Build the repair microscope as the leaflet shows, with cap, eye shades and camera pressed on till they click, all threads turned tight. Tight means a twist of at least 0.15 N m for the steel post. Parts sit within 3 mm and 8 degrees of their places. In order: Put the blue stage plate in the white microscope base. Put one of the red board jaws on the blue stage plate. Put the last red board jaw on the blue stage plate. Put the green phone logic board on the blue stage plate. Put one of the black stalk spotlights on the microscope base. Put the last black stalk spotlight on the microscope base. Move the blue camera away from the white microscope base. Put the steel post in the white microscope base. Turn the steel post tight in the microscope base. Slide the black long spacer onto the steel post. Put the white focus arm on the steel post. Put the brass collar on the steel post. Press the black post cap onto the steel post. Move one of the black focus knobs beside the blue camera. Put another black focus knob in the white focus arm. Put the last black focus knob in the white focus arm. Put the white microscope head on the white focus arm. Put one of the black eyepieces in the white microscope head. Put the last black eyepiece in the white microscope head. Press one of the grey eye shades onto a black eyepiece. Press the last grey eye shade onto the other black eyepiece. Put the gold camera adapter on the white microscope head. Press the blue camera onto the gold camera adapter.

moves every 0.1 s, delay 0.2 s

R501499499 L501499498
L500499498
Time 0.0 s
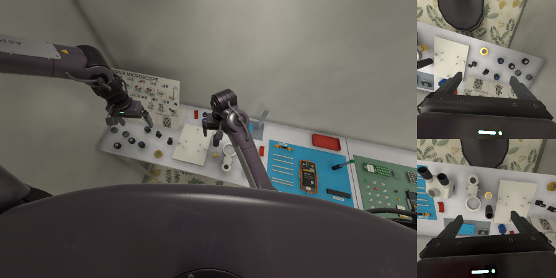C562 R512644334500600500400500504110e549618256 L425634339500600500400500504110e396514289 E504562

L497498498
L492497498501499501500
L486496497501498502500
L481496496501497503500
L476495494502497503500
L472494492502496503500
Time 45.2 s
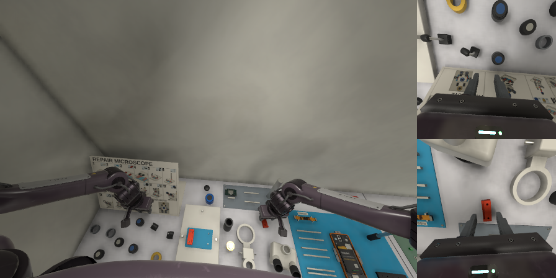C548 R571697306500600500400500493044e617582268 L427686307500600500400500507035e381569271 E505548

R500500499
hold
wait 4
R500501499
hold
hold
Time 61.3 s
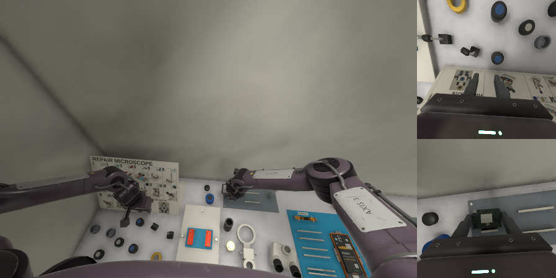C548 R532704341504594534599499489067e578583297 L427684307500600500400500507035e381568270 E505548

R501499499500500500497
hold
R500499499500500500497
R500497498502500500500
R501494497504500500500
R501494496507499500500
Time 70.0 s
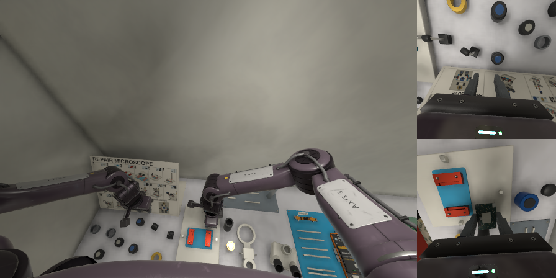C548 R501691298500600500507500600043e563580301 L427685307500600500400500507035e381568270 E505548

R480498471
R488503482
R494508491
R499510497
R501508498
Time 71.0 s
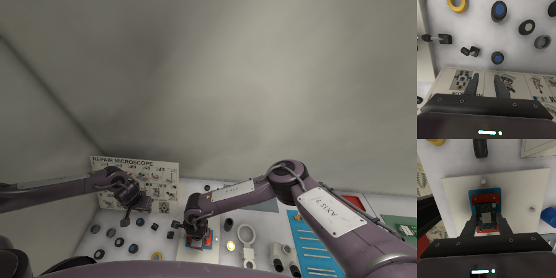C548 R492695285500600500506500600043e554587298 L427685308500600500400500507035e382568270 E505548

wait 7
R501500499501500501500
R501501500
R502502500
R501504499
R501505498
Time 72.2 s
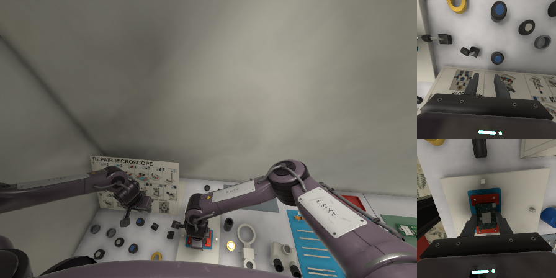C548 R492696285500600501507499600043e554587298 L427685308500600500400500507035e382568270 E505548

R501505498
R501505499
hold
R501501499
hold
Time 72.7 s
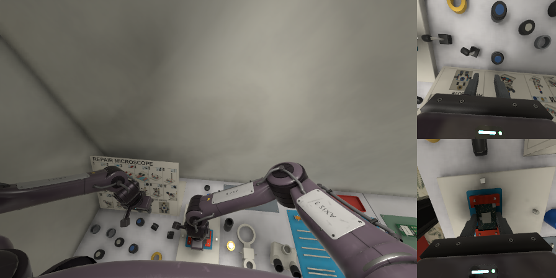C548 R492699285500600500506500600043e554588297 L427685308500600500400500507035e382568270 E505548

hold
R501500499500500500512 L501499499500500500511
hold
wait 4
R500496499 L501500498500502500500
R500491499 L501501498500505499500
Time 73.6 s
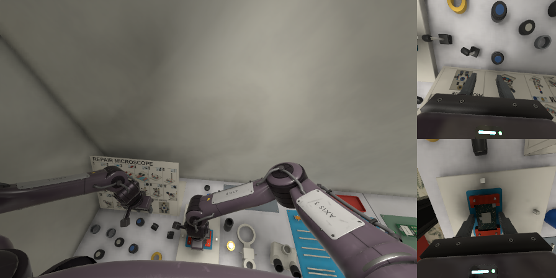C548 R492699285500600500506500600055e554588297 L427685308500600500400500507046e382568270 E505548

R501487500 L503501496499510498500
R502486500 L504500495499516498500
R504486500 L505498494500523496500
R510486504 L506498492499530494500
R523484510 L507498491500534494500
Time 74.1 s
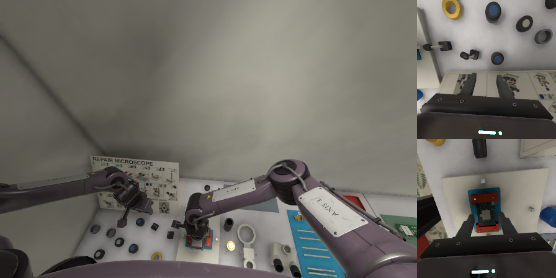C548 R493693285500600500506500600055e556585299 L429685306504600499405504532046e381568270 E505548

R537481518 L508498491501535493500
R547479523 L508498491501535493500
R550478525 L508498491502535492500e499495501
R550477525 L507498491503535492500
R550477525 L506498491504535491500
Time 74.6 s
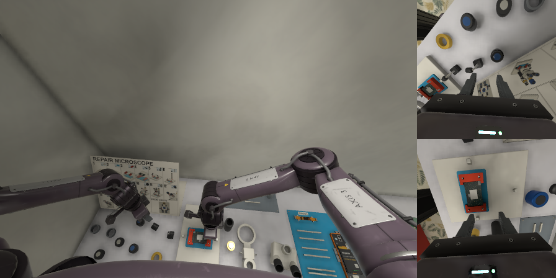C548 R509683294500600501507499600055e576574302 L432685302514599494440513579046e380566269 E505548

R549477524 L506498490504534491500
R549477524 L506498490505534491500
R550478525 L507498491506533491500
R551478525 L507498492506529491500
R550477525 L506500493505524493500
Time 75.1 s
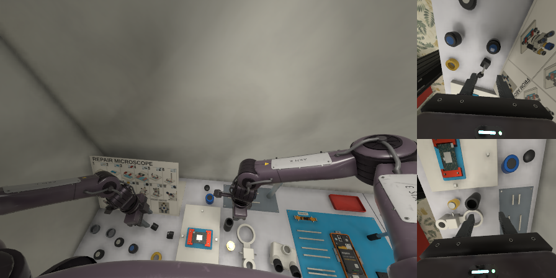C548 R536671309499600501506499600055e599559296 L435684297525596489504510599046e379565267 E505548

R550477525 L504503494504519494500
R550478525 L503506496503513496500
R550478525 L501508498
R548478524 L500506498
R544480521 L500502499500500500500
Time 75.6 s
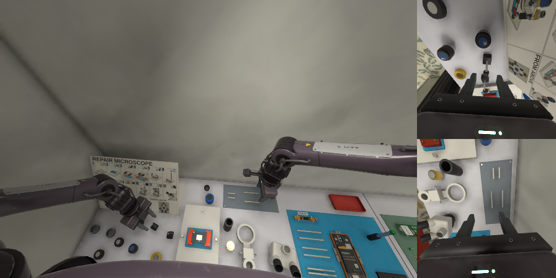C548 R563658325499600500506500600055e614548285 L437686295531594486540500592046e379566268 E505548

R537484518500500499500 L501500499
R529491514e500493500
R519498509
R508504504
R502506500
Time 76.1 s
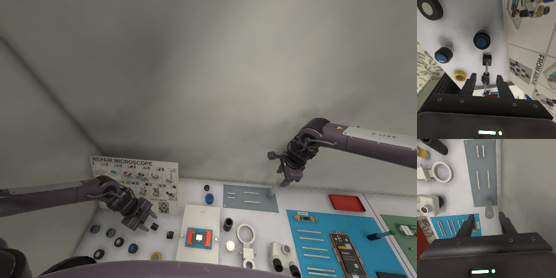C548 R583651336500600500506500600055e617544281 L437687295531594486540500592046e379566268 E505548

hold
hold
hold
hold
hold
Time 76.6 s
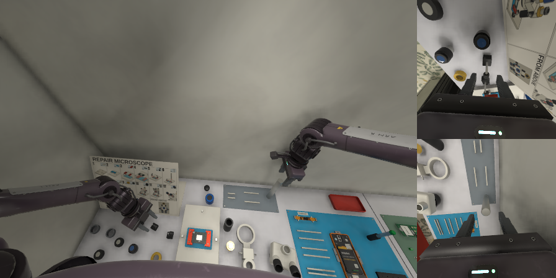C548 R584652336500600500506500600055e617545281 L437687295531594486540500592046e379566268 E505548

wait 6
L499505499
L499511499500499500500
R499499499 L499518499
L499523500501499500500
L499525500501499500500e510512512
L500523499
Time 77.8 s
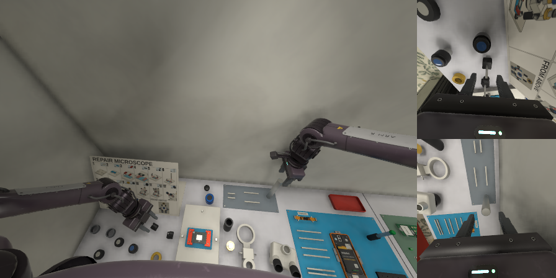C548 R584652336500600500506500600055e617545281 L437695295531594487539500592046e382570271 E505548

L500517500
R501500498 L500513498
hold
L500501498
R500499499
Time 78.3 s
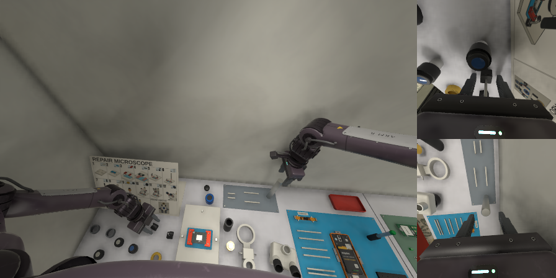C548 R584652336500600500506500600055e617545281 L437704295532594487538500592046e385575274 E505548

hold
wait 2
L500499500
L500499501
hold
hold
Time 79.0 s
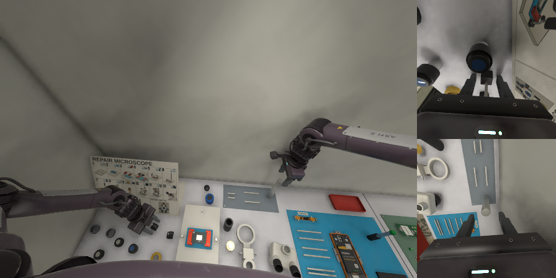C548 R584652336500600500506500600055e617545281 L437704295531594487538500592046e385575274 E505548

hold
L500499499500500500460
L500499499500500500460
L500500499500500500460
hold
L500499499500500500465
L500499499
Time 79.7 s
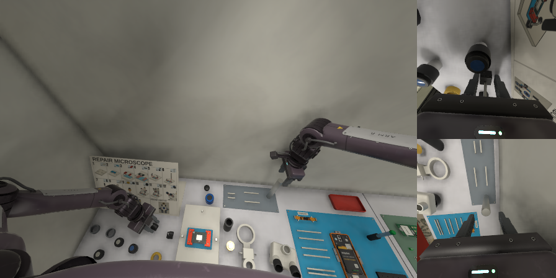C548 R584652336500600500506500600055e617545281 L437704295532594487538500592026e385575274 E505548

L500496499
L500489499
L504483497500499500500
L510479492500498500500
L519473487500497500500
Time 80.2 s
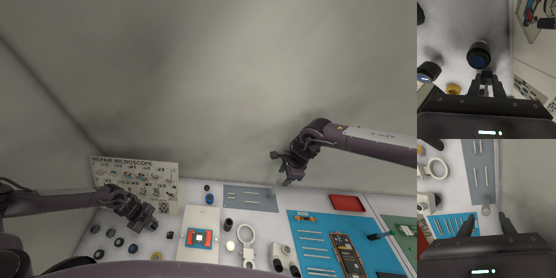C548 R584652336500600500506500600055e617545281 L437699295532594487538500593025e384573273 E505548

L528466486500494500500
L536465487500490500500
L542469490500487500500
L545482492500486500500
L544501491499487500500e515517518
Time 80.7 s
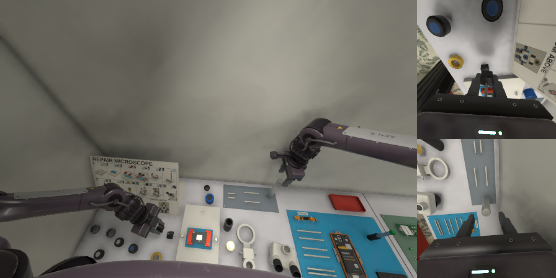C548 R584652336500600500506500600055e617545281 L454683290533594493523500597025e380568269 E505548

L538513491500490499500e518521519
L529516493500494499500
L518515493500496500500
L507513496
L501510498
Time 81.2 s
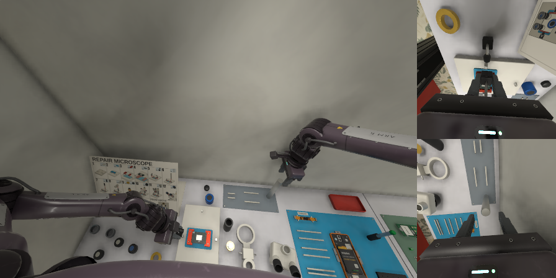C548 R583652336500600500506500600055e617545281 L472688286534594497507500600025e387578276 E505548

L500508499
L500506499
L499504499
L500502499
hold
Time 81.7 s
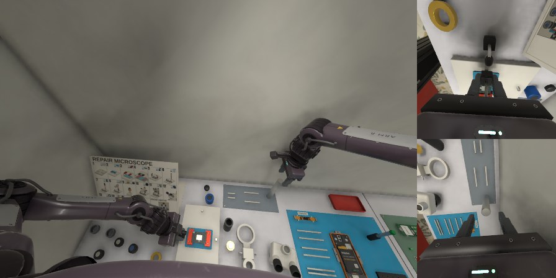C548 R584652336500600500506500600055e617545281 L472693286534594498506500600025e389581277 E505548

hold
hold
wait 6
L500500499502500502500
L500501498506500505500
L500502497509500507500
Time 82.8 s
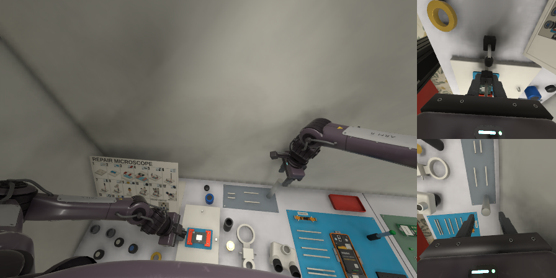C548 R584652336500600500506500600055e617545281 L472693286533595499506499600025e390581277 E505548

L501503496508500506500
L501503496506500505500
L501503498504500503500
L500503499
L499502499
